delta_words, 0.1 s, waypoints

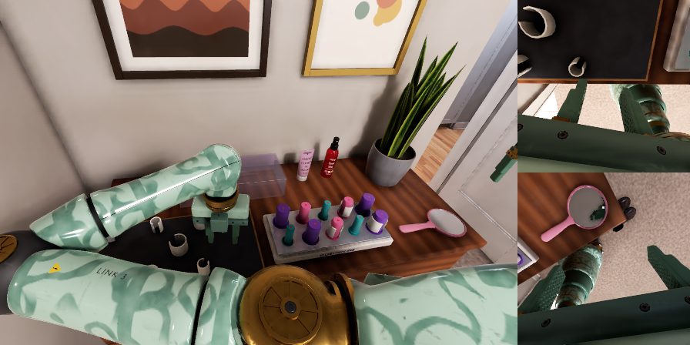R 684 388 483, 0 100 0, 99 0 -10, 110. L -53 495 355, 0 100 0, 100 0 -1, 43. Base. Camera 638, 4 64 77, 100 -6 0

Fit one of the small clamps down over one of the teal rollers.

R right 0 tipaway 0 L left 24 down 6 near 7 cw 1 B500500500
